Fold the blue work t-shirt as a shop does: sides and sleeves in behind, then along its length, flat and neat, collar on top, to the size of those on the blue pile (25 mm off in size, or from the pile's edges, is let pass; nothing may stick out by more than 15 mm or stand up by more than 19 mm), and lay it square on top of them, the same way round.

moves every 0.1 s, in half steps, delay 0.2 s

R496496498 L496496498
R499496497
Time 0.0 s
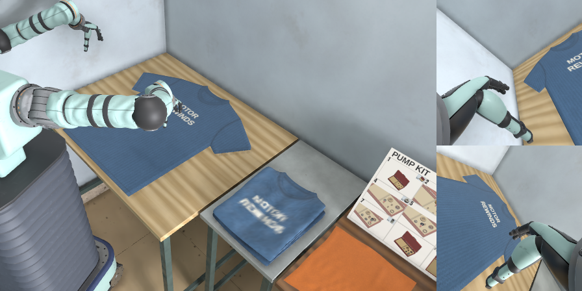C544 R467739531500600500541500591080t513490603i518589604m503590605e462661444 L381712612500600500460500409080t513510603i518411604m503411605e302696583

R501494494500504500500
R504490488500508500500
R505486485501510498500
R509484478501514498500
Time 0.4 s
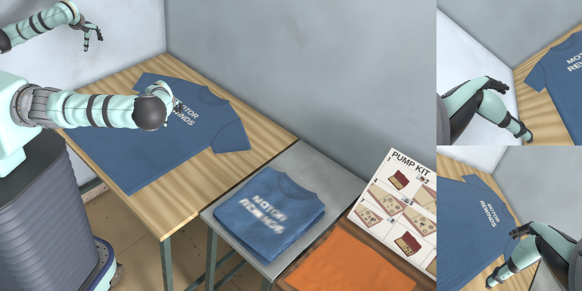C544 R467738530500600500543500590080t513490603i518589604m503590605e462661443 L381712612500600500460500409080t513510603i518411604m503411605e302696583

R514480471500518500500
R516476468500522500500
R519474462500526500500
R522472455500528500500
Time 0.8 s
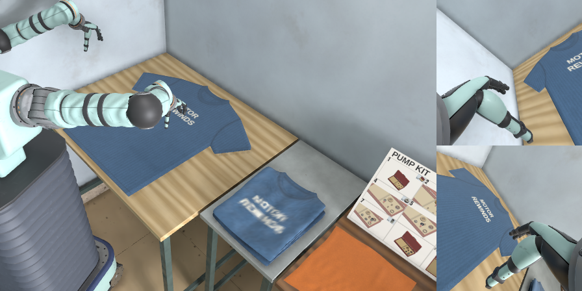C544 R471735525500600500553500585080t513490603i518589604m503590605e460657440 L381712612500600500460500409080t513510603i518411604m503411605e302696583

R523470453500530500500
R527466451498532499500
R528464447498534499500
R528464447500536500500
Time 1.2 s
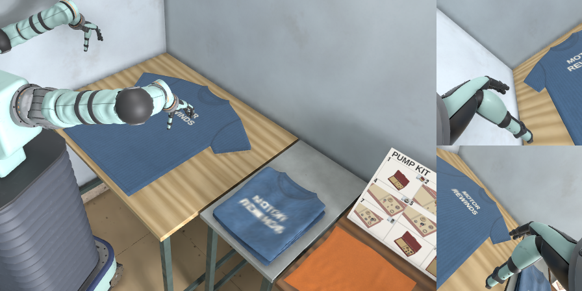C544 R477728514500600500573500568080t513490603i518589604m503590605e453647433 L381712612500600500460500409080t513510603i518411604m503411605e302696583

R529466445500536500500
R529466445498536499500
R528464447498536499500
R529464450500536500500
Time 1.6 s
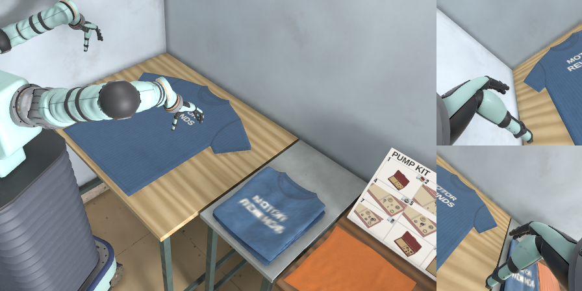C544 R483722503500600501587500548080t513490603i518589604m503590605e448641430 L381712612500600500460500409080t513510603i518411604m503411605e302696583

R527466451500534500500
R525468454498530499500
R523470458498528499500e487492491
R519474461500526500500
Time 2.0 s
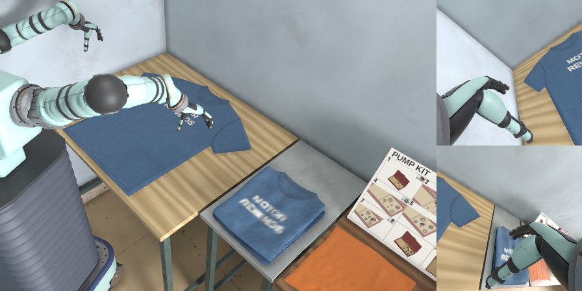C544 R490715492500600501597500523080t513490603i518589604m503590605e442635427 L381712612500600500460500409080t513510603i518411604m503411605e302696583

R518476464500522500500
R514480471498518499500
R509484478498516499500
R506486483500512500500
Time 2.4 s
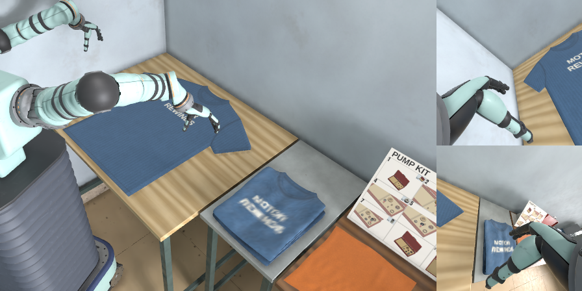C544 R496710484500600500600500503080t513490603i518589604m503590605e438632425 L381712612500600500460500409080t513510603i518411604m503411605e302696583

R504490488500506500500
R501494494
R499496497500502500500
hold
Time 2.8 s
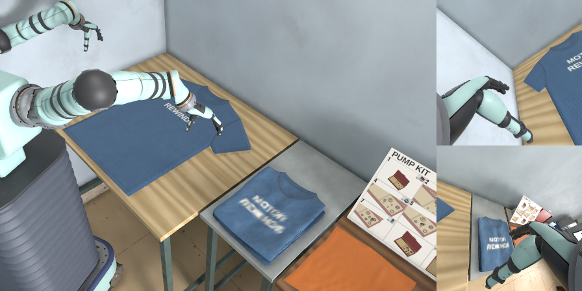C544 R497708481500600500600500497080t513490603i518589604m503590605e437632425 L381712612500600500460500409080t513510603i518411604m503411605e302696583

hold
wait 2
R495494497
R494492499
hold
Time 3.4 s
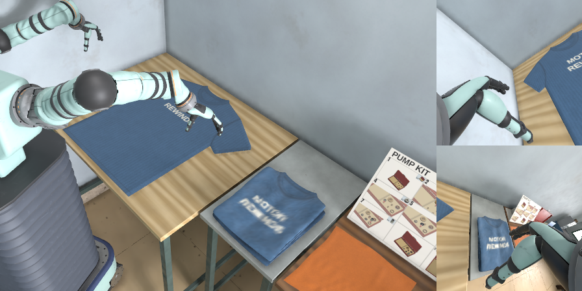C544 R497708481500600500600500497080t513490603i518589604m503590605e437632425 L381712612500600500460500409080t513510603i518411604m503411605e302696583

R496496498
hold
hold
B500499501
B500498504
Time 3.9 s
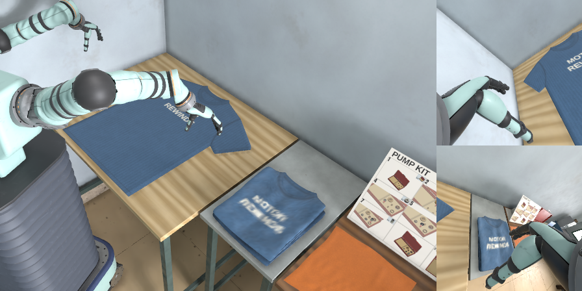C544 R497708481500600500600500497080t513490603i518589604m503590605e437631424 L381712612500600500460500409080t513510603i518411604m503411605e302696583

B501497506
L498498499
B500499502
B500499502
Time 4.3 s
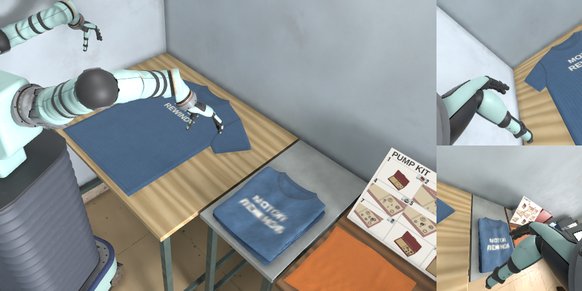C544 R498708483500600500600500498080t513490603i518589604m503590605e438631426 L380712612500600500461500408080t513510603i518411604m503411605e302696582

B500498504
B500497505
B501496506
B501496508
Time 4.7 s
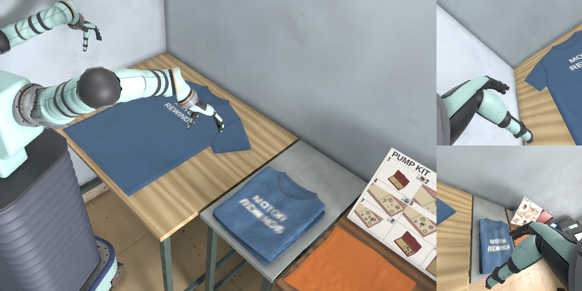C544 R498707484500600500600500499080t513490603i518589604m503590605e440631426 L379712613500600500462500408080t513510603i518411604m503411605e301696581

B501495509
B501494510
B501494512
B501493513
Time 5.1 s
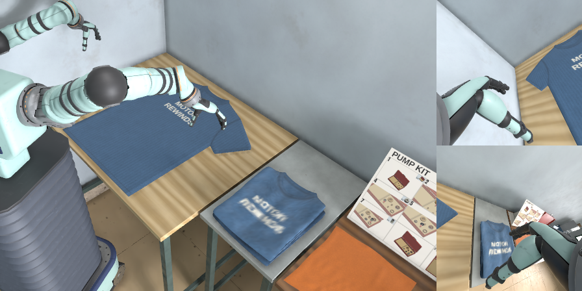C544 R501708488500600500600500502080t513490603i518589604m503590605e443631429 L378712613500600500464500407080t513510603i518411604m503411605e301696580

B502492514
B502492515
B502492515
B502491515
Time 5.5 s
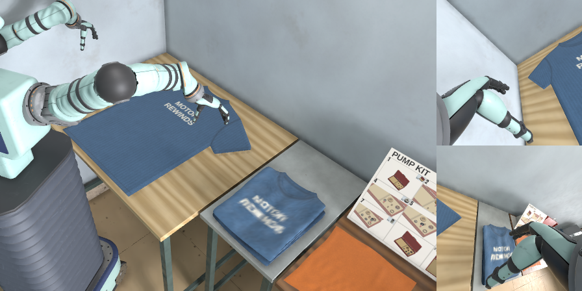C544 R503708495500600500600500506080t513490603i518589604m503590605e449631433 L375712614500600500468500405080t513510603i518411604m503411605e300696578

B501491516
B501491517
B502491517
B502491517
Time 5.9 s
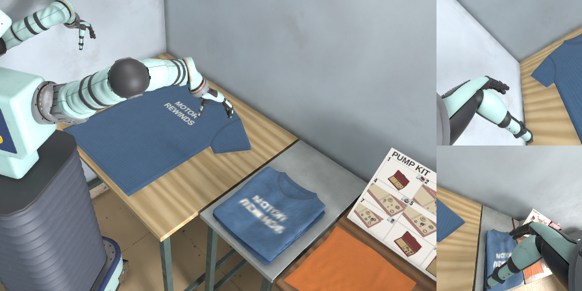C544 R506708503500600500599500511080t513490603i518589604m503590605e455631438 L373712616500600500473500404080t513510603i518411604m503411605e299696575

B502491517
B502490517
B502490517
B502491517
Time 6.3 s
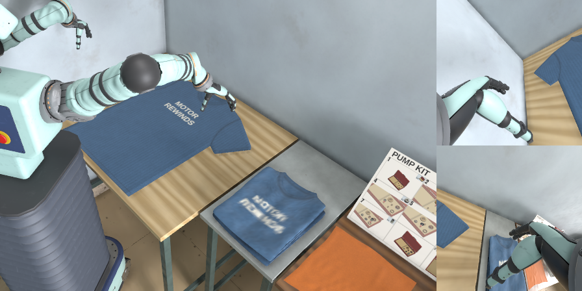C544 R509708510500600500599500516080t513490603i518589604m503590605e459631442 L370712617500600500478500403080t513510603i518411604m503411605e298696573

B502492516
B501492515
B501492514
B502493513
